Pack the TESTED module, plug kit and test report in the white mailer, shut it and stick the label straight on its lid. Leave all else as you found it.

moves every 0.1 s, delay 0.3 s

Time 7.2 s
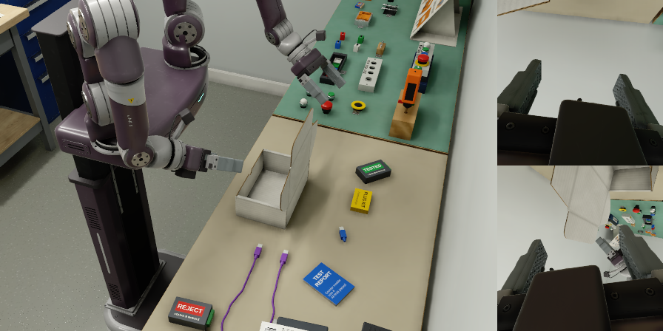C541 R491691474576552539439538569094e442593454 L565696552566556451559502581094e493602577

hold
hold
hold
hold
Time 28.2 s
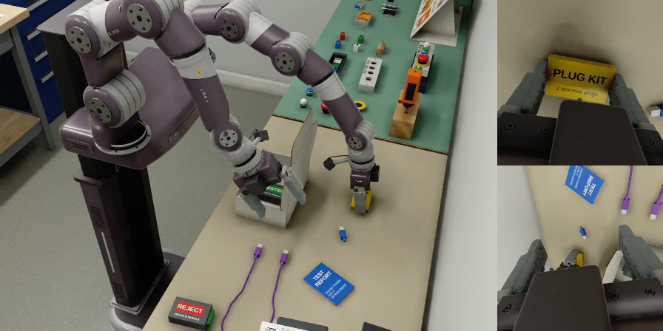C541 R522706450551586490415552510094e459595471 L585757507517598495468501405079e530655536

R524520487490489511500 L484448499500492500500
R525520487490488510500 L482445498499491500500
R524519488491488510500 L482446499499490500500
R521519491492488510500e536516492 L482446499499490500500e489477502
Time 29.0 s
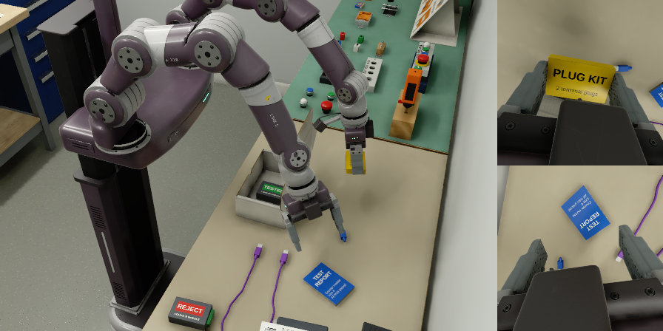C541 R542723441528594479407521469094e487609465 L574718505519598496489498401079e518620538

R501519504500483508500 L482447499500491500500
R501519505500484508500 L480453500
R501518505500485508500 L476463503501499500500
R500515504500487506500 L470476506503506500500
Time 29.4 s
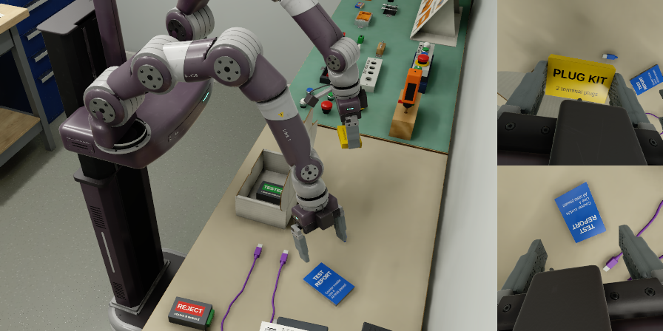C541 R544732442520596484416509447094e495616463 L567695505522598497503496400079e507605542

R499510503500490504500 L465488509506512501500
R499504502 L462495510507516501500
L461497511507518501500
L460499511507518501500
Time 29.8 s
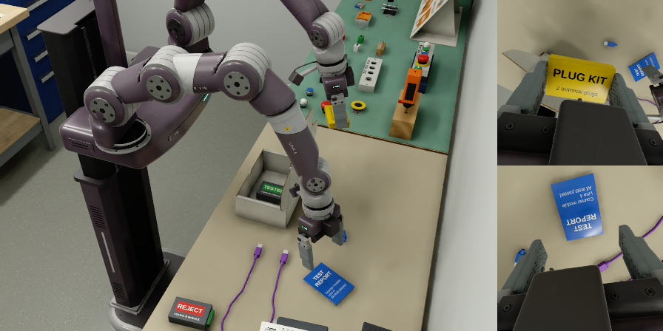C541 R545739444513598488428501431094e499623462 L556682507523597499500499400079e497594546

R500499501500500500500 L461500511507518501500
L463503511506517501500
L467509510505514501500
R499499500 L474524507502509502500
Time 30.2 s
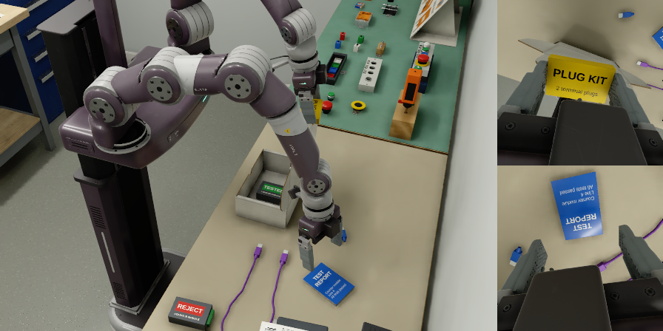C541 R545740444512599488429500429094e500625462 L541682511523597503475509404079e487589550

L480538504499504502500
L484547502497500503500
L486551501496499503500
L487553501496498502500
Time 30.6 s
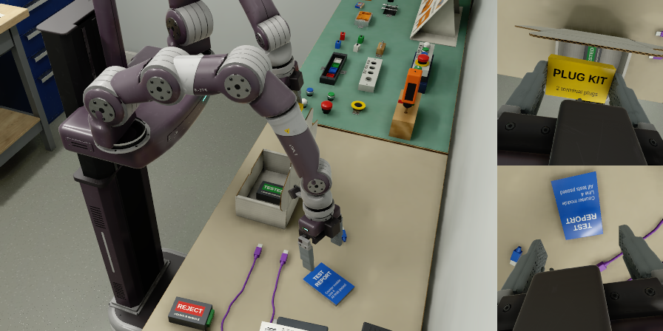C541 R545740444512599488429500429094e500625462 L528689514522597504458513410079e480588553

L488553501495498502500
Re499501500 L487552501495498502500e520527477
Re499501499 L488550501495498501500e517530481
Re501501500 L490541501496498501500e510530489
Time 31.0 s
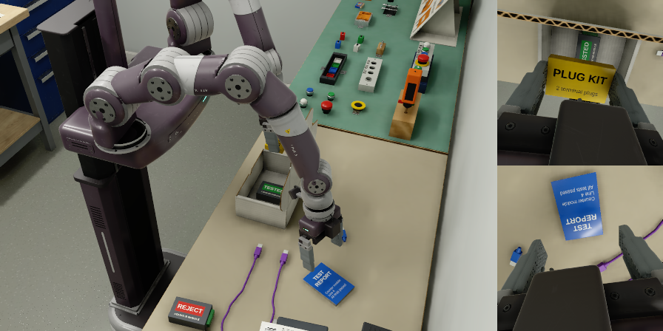C541 R545740444512599488429500429094e500625462 L523711515519598500460507409079e485596547

Re502501500 L492529501497499501500e504525496
L495515501
hold
hold
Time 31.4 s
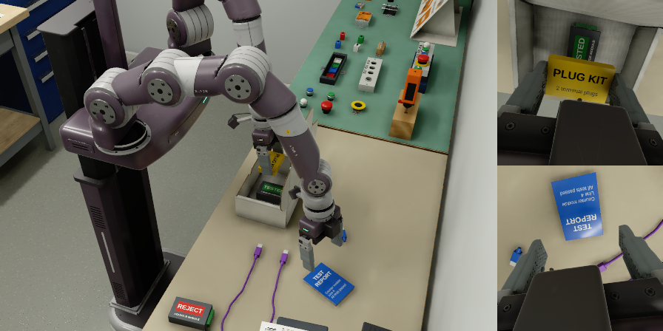C541 R545740444512599488429500429094e500625462 L519730515516599495463501407079e491608539

hold
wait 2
R499498501
hold
hold
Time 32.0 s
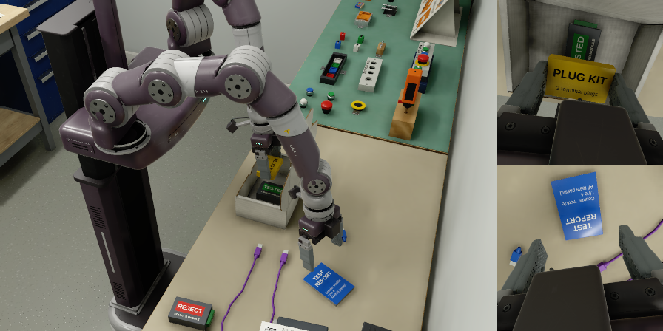C541 R545740444512599488429500429094e500625462 L518733515516598494462500407079e492612539

hold
R502510497 L503508499500499500500
R506522493 L506517497
R510533490 L508525496
R511538489 L508528496
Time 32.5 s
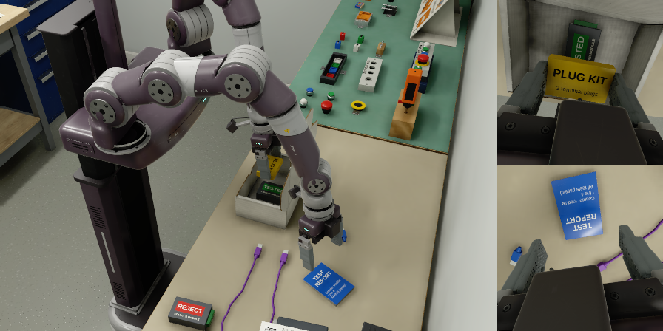C541 R545740444512599488429500429094e500624462 L518733515516598494462500407079e492612539

R508535491 L505527499
R504528495499499499500 L501523500500500500500
R501517498 L499515501
R500510499 L499509501
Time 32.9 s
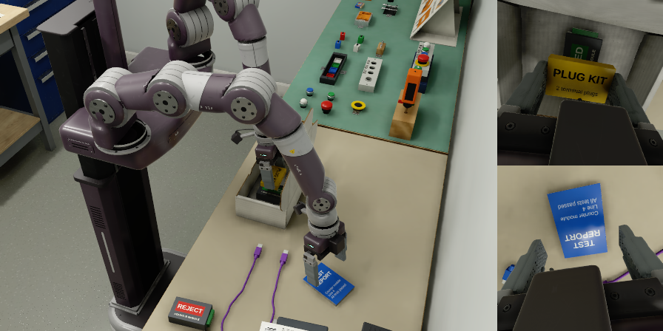C541 R549752440512599489429500429094e503638460 L522743513516599494463500407079e495621536

L500503501
hold
hold
R499500501500500500477 L499499500500500500515
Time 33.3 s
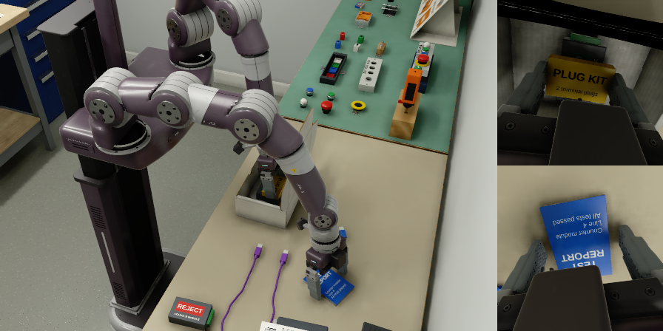C541 R550761439512598488430500429094e504647458 L522750513516599495463501407079e496629535

hold
hold
hold
R499498501 L499498501
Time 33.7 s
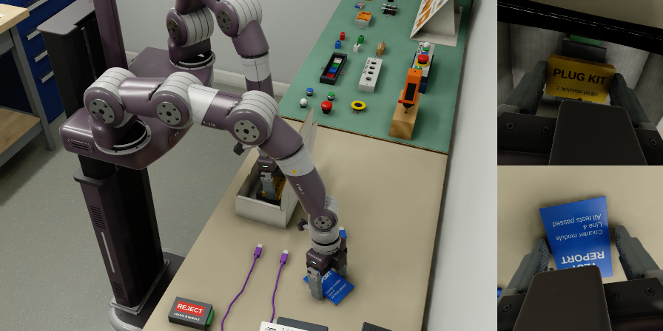C541 R550762438513598488430500429073e504648458 L522751513516599494463501407093e497629535

R499492501 L497490502
R496484501 L496480503
R486478502 L497470508499501499500
R475476502501498499500 L499463513497502498500
R462479503501497499500 L505462522496504497500
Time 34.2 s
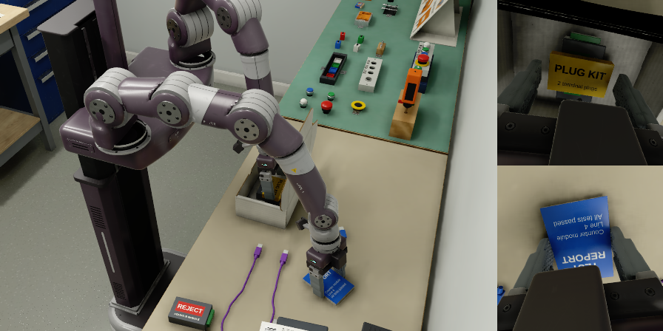C541 R550760438513598488430500428073e504647458 L522748513516599494463501407094e496627536

R452483503501496498500 L511463529494506495460
R447485503501496498500 L516464533493508494460
R446486504502496499500 L518465535493508494460
R447486507501496499500 L519467533494509494476
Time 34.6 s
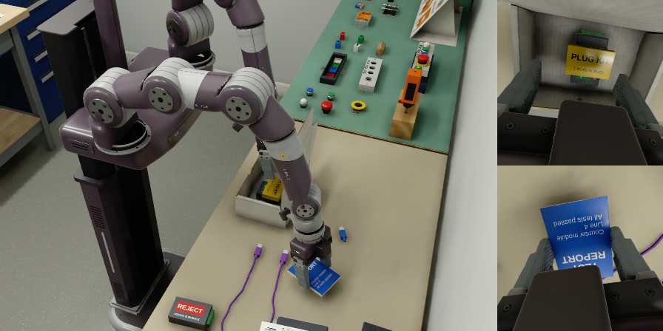C541 R538751439515598489432502427073e501633457 L523733520519598489459497409094e493614543

R450485510501496499500e461482505 L521469529494511494500
R456481519501495500500e465479512 L524471524494513495500e507486514
R463476528501494500500 L527473520494515496500
R470474536500493501500 L527475518495516497500
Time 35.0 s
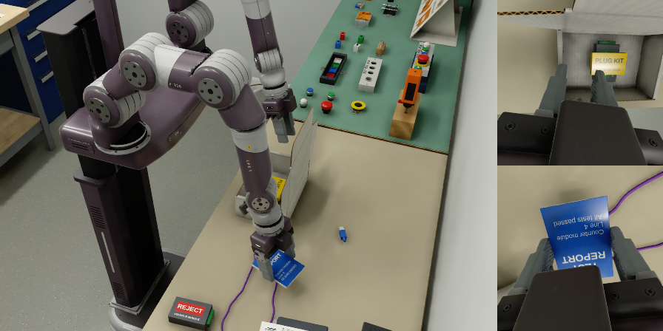C541 R517745441519598492437506423073e490622454 L531719533525594476447492415034e493602558

R476473540500493501500 L527476515496517498500
R485479544500493501500 L530480507498517498500
R495486547500494501500 L531484499500517499500
R506495550500495501500 L533489491503517500500
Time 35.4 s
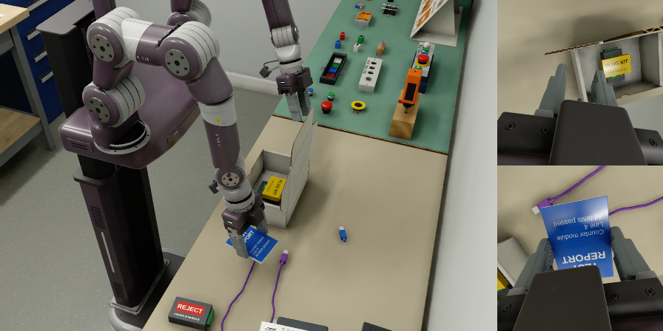C541 R504736451520598494443507418073e475612462 L541709540523590464432489428034e499594567

R514501552500495501500 L533492486505516501500
R518504554500495501500 L527494486505513500500
R519504554500495501500 L519496490503509500500
R519504554500495501500e514510528 L509497495501505500500
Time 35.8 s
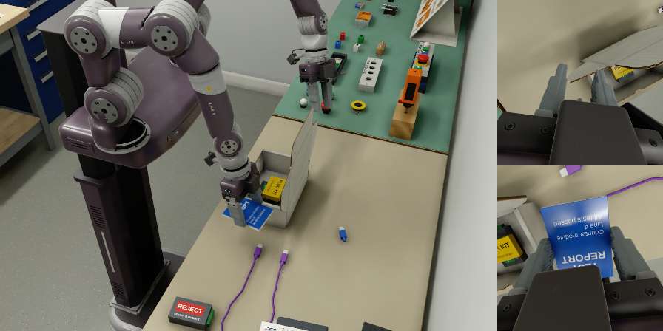C541 R502730472519598495451505413073e466608477 L556702540513591459414489450034e509592569

R518503555500495501500e518508529
R518503554500495501500 L499499500
R518503551500495501500
R515502542500496500500
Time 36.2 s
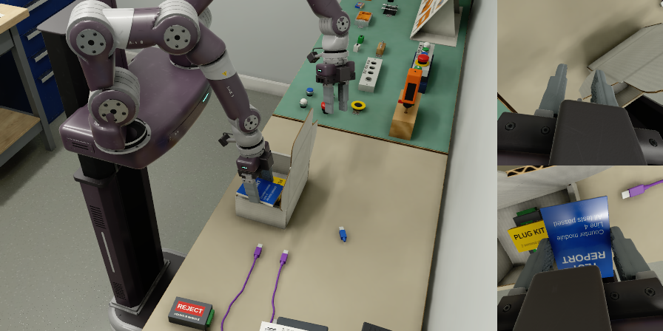C541 R510732493517598494457502410073e466614490 L563701536507592462409490460034e515594565

R511502531500497500500
R505501517
R501499506
hold
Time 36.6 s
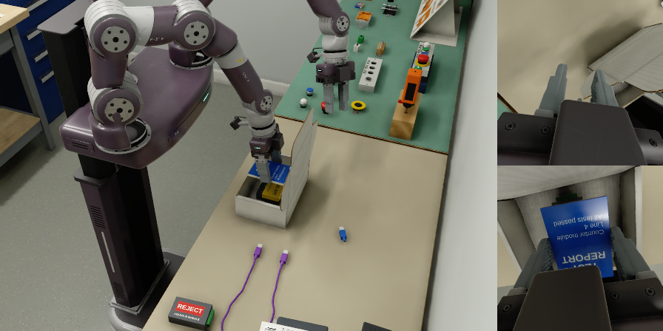C541 R517733512516598493462499407073e471618501 L563701536507592462409491460034e514594565

hold
hold
hold
L499499499
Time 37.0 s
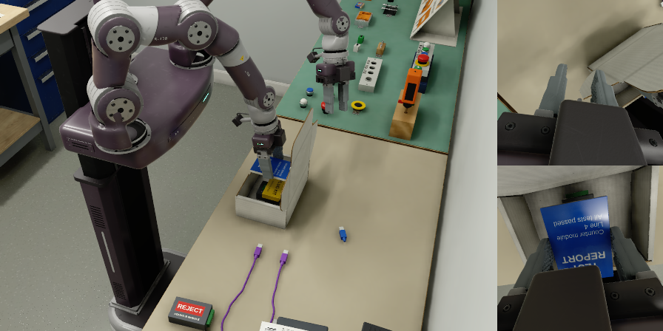C541 R518734515516598493463500407073e472619503 L563701536508592462409491460034e514594565

R499500499 L498499498
hold
R499499499
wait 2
R501506499
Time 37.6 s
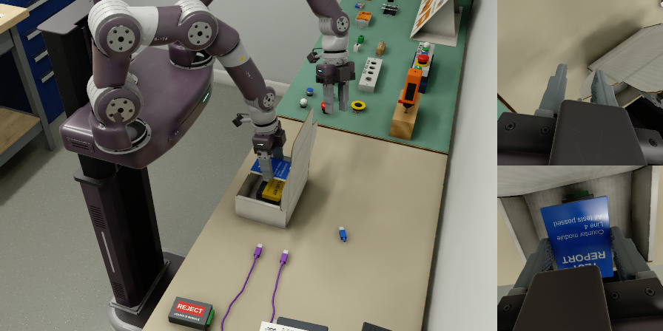C541 R518734515516598493463500407073e473619503 L563701536508592462409491460034e514594565

R503515498500499500500
R505522498
R505526498500499500500
R502525498
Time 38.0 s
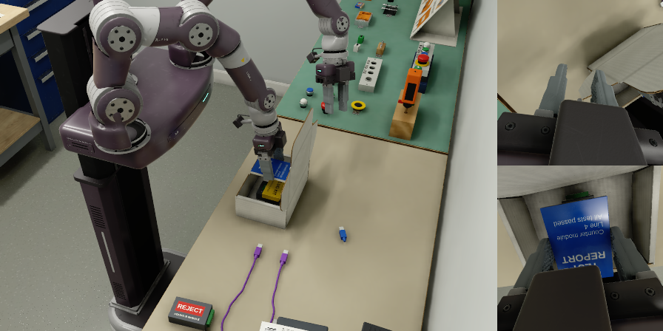C541 R519736515516598493463500407073e473620503 L563701536508592462409491460034e514594565

R500520499
R499513500
R498508500501499499515
hold
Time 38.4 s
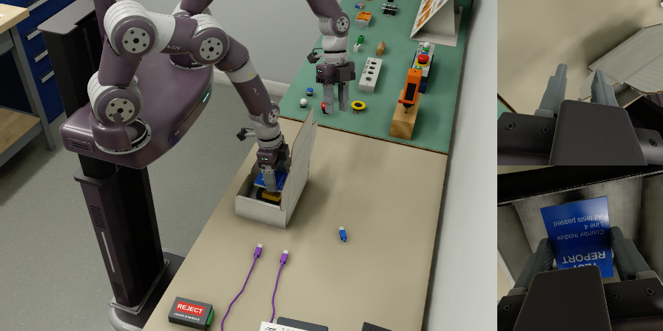C541 R521746514515599493464499407073e478629504 L563701536508592462409491460034e514594565

R499500499500500500500
hold
R498498499
R496490500
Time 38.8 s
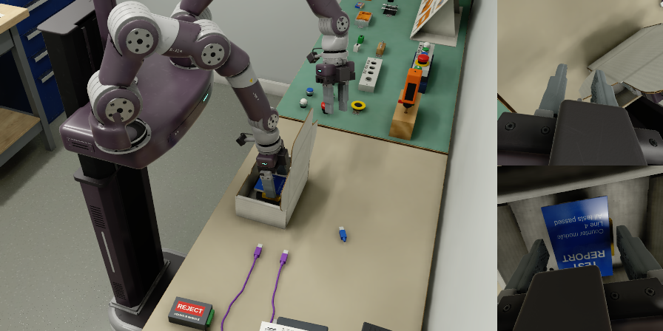C541 R521749514516598494465500406088e479632504 L563701536508592462409491460034e514594565

R494480500500499499500
R492473493500497498500
R489472483500494497500
R487477468500489495500
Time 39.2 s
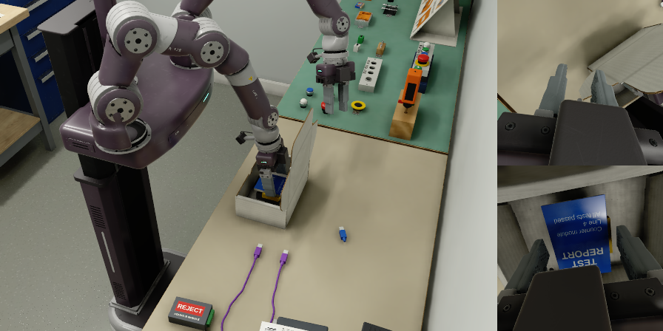C541 R520747514516598494465500406088e478631504 L563701536507592462409491460034e514594565

R487484457500486494460
R487488451500484493460
R486489449500483492460
R486490449500483492485
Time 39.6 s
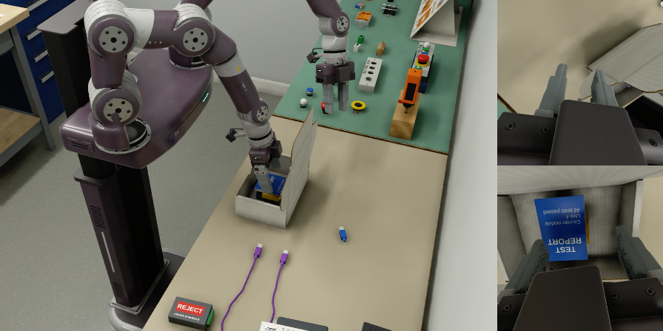C541 R516737505523597497476502403088e471620498 L563701536507592462409491460034e514594565

R487490450499483493500
R493488452499482493500
R501486454499482494500
R511484458499482495500
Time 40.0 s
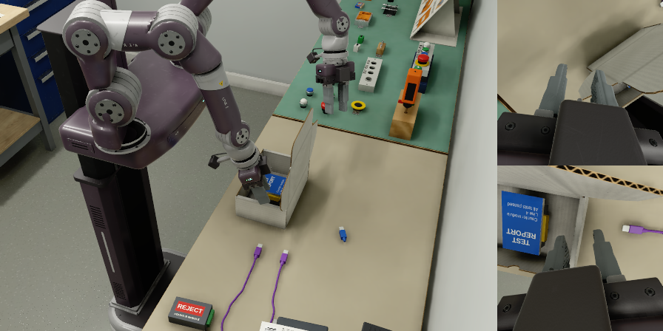C541 R511732484533594506501506400033e465614484 L563701536507592462409491460034e515594565

R519483461498482496500
R523482463498482497500
R524481463498482497500
R523482463499482496500
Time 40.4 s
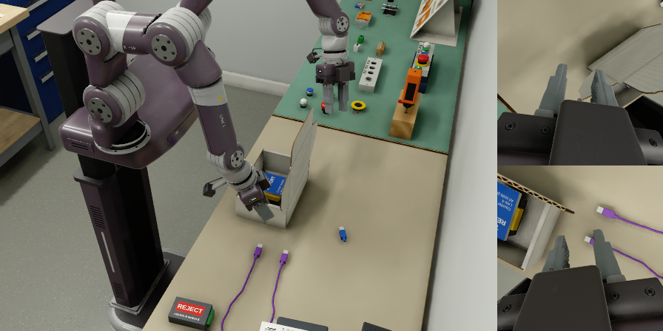C541 R513726467538591516528505404033e468609469 L563701536508592462409491460034e515594565

R523482464499482496500
R524483469499482496500
R526484474500481497500
R529487483502481497500
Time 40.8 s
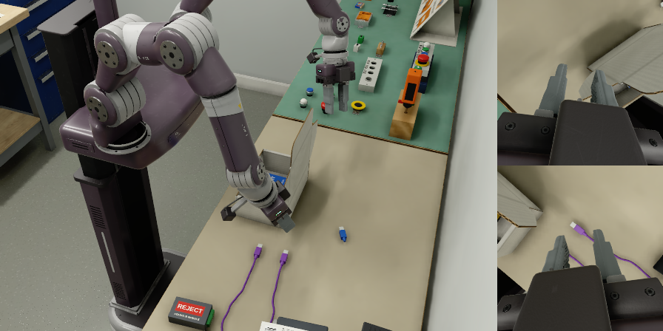C541 R524719451538589525553502415033e475605455 L563701536508592462409491460034e514594565

R531489489503482498500
R533491494503482498500
R532491495503482497500
R532491495504483497500
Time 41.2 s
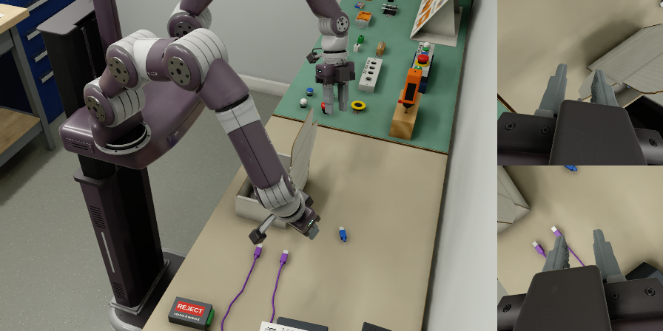C541 R536713441533587537574500433033e479608447 L563701536508592462409491460034e514594565

R531491495504483498500
R525493497503486498500
R517495498502490498500
R509496500
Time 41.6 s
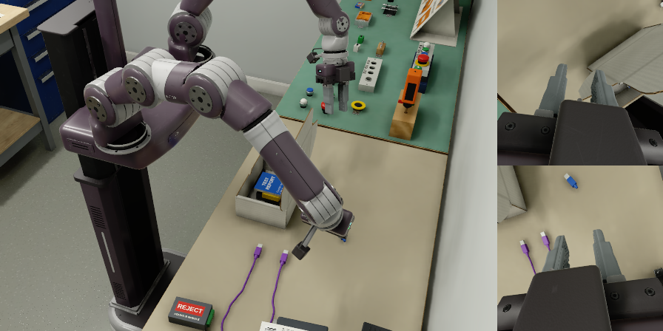C541 R550710439524584549589501454033e487620443 L563701536508592462409491460034e514594565

R502498501
hold
hold
hold
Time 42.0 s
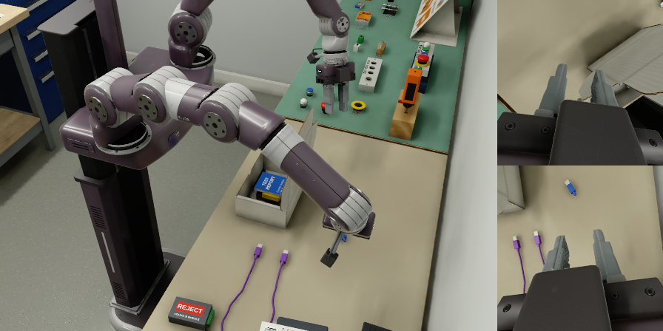C541 R557708438519582554594501466033e492632441 L563701536508592462409491460034e514594565

hold
hold
R498499502
hold
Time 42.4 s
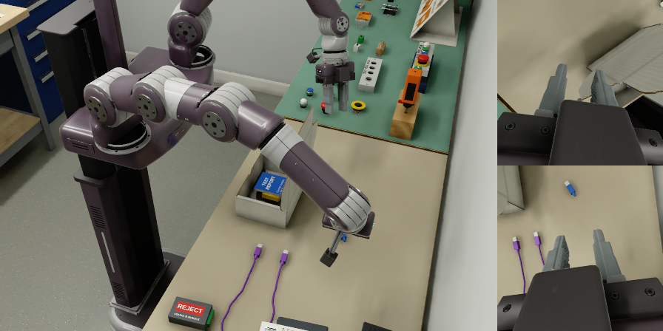C541 R557708438519582554594501465033e492632441 L563701536508592462409491460034e514594565

hold
hold
B499500500
B493503500
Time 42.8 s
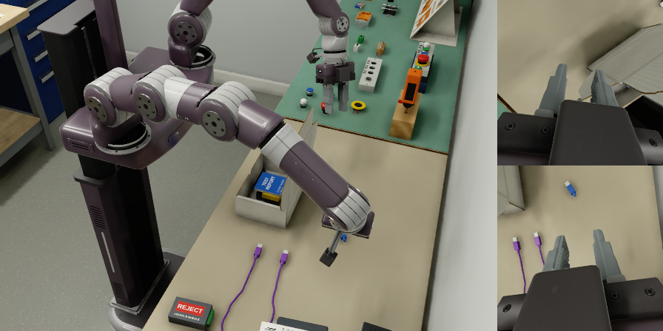C541 R557708438519582554594500465033e492631442 L563701536508592462409491460034e514594565

B481507499
B467512499
B455516499
B447519499
B443521498
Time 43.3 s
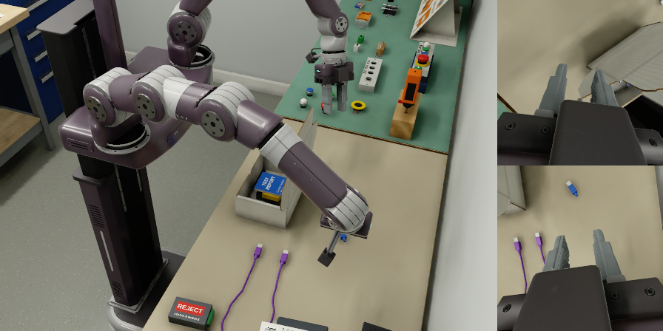C541 R555709439519582554594501465033e490631444 L561701537507592462409491460034e511594568

B443521498
B448519498
B456516499
B467512499
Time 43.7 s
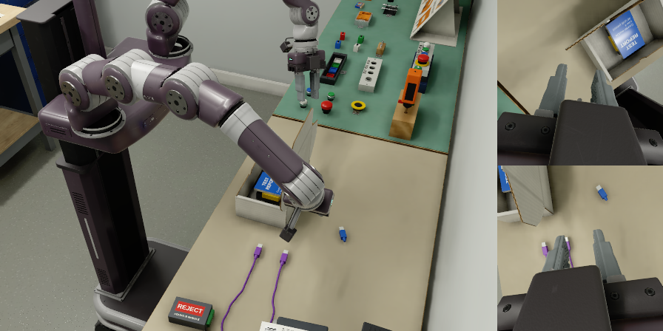C541 R536708455520582554594500465033e472630458 L543700553508592462409491460034e494594582

B480507499
hold
hold
hold
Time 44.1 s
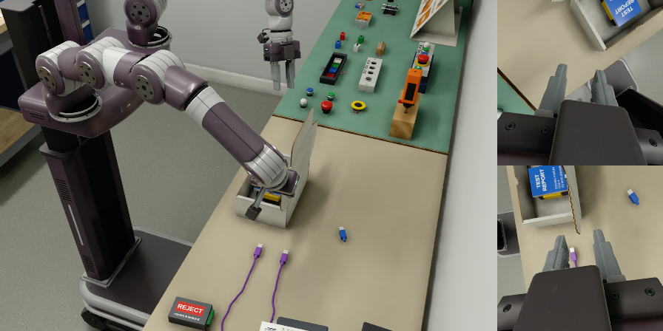C541 R520708468520582553593500464033e457632471 L528700566507592462409491460034e480594595

R500500499
hold
hold
hold
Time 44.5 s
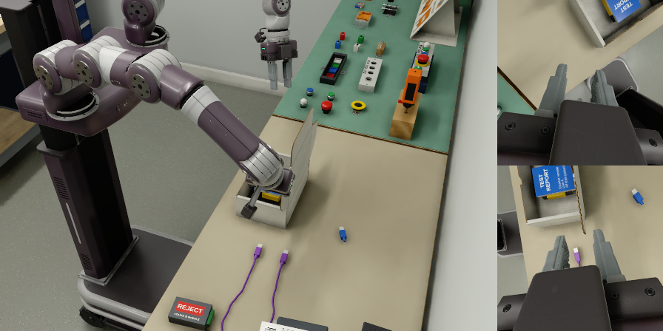C541 R519708469520582554593500464033e455632473 L527701566507592462409491460034e479594596

hold
hold
L504501497500503498500
L507502495500506496500
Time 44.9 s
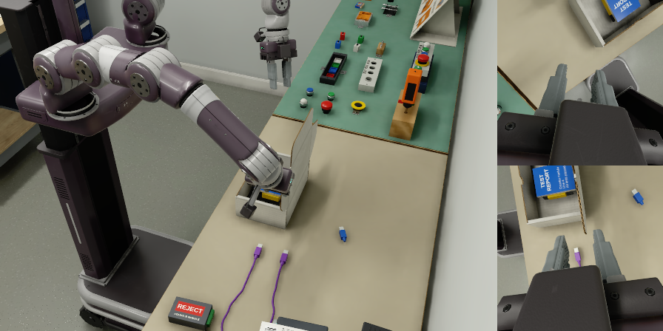C541 R519708469520582554593500464033e455631473 L526700566507592462409491460034e478594596

L512504491501509494500
L516506488501512492500
L519506486500515492500
L520506486499515493500
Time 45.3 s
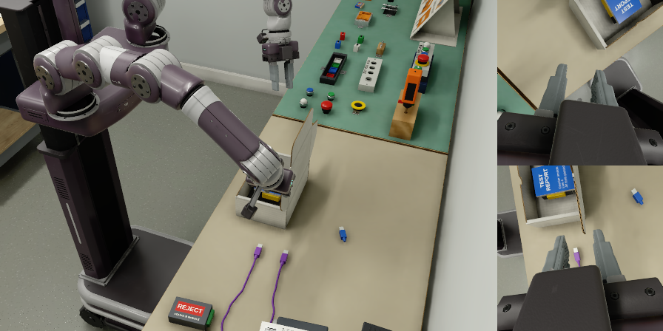C541 R520708469520582554593500464033e455632473 L529701565508592462407493464034e479595596

L520505486498516495500
L519505487497516497500
L518504487495517499500
L518504487495516500500
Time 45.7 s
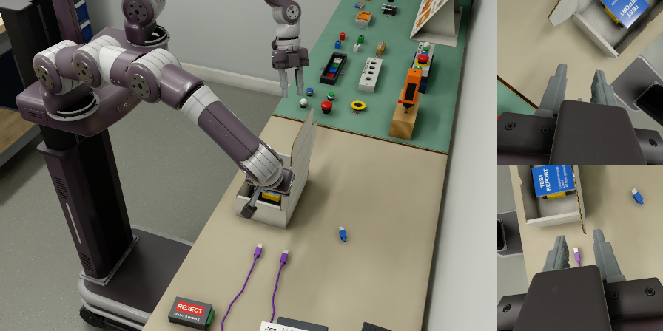C541 R519708469520582554593500464033e455632473 L536704559509591460401503484034e484600593

L517502489494516501500
L516502489494516503500
L515501491494515504500
L514501491494513504500
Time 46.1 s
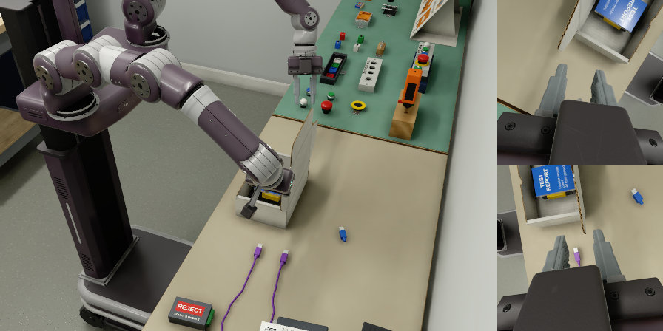C541 R519708469520582554593500464033e455631473 L544706553501589454400505507034e492610591

L510501493494511503500
L506501495496508502500
L503500498498504501500
hold
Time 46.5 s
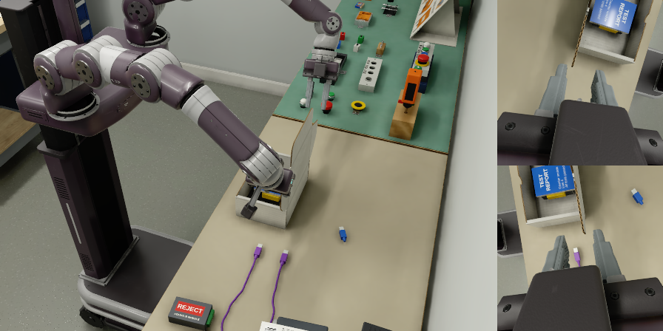C541 R520708469520582554593500464033e455631473 L551707549485584449404501529034e500624591

hold
hold
hold
hold
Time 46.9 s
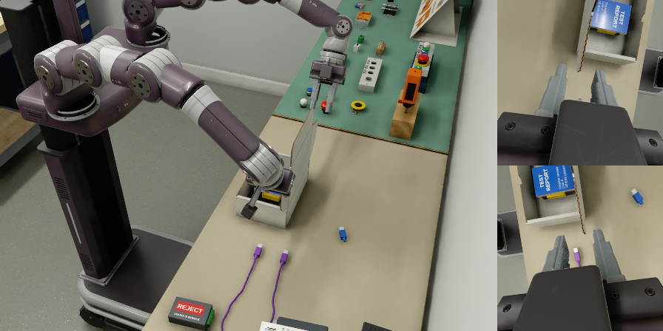C541 R520708469520582554593500464033e455631473 L553708547479582447407500537034e503632591

hold
L498499501
hold
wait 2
R502505505 L497505496499501500500
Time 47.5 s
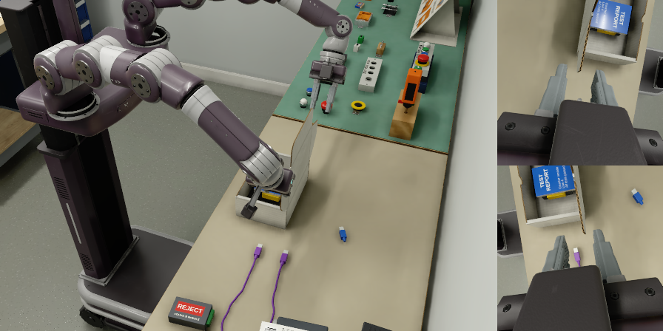C541 R520708469520582554593500464033e455631473 L553708547479582447407500536034e503632591

R506512511 L494511492
R508519515 L493517488
R508521516500501499500 L493519487
R506517513 L494516489
R503511509 L495511492
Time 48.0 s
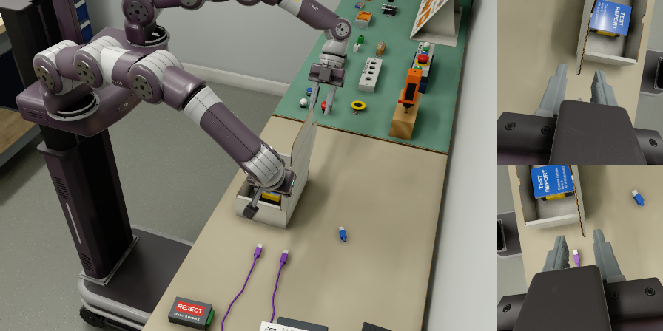C541 R521711471520582554593501464033e456633474 L552710546478582447407500537034e503634590

R500505505
hold
hold
R499499500500500500466 L499499501500501499466
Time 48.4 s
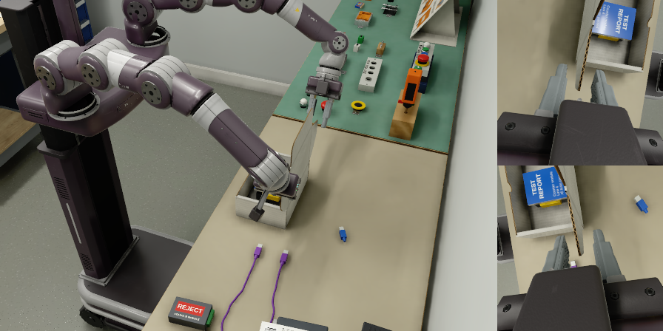C541 R524718476521582553593500464033e459637476 L550717541478582447407500537034e503637587

R499499500
L498499500500500500500
L498499500
R498499501
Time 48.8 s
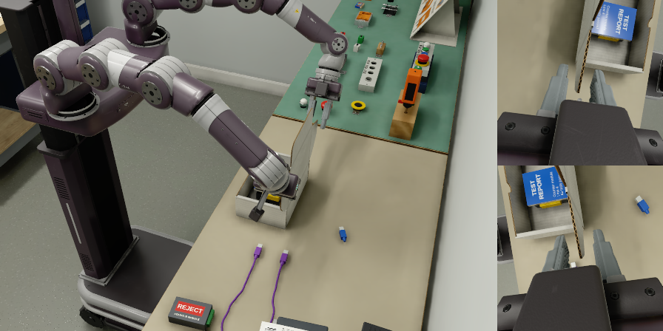C541 R524719476521582553593500464032e459638476 L550717541479582447407500538016e503637587

R496499502500504499500 L496499501499496499500
R494499503500508498500 L493499501499492498500
R492499505500513496500 L490499502498487497500
R491499506500517495500 L488500502497483497500
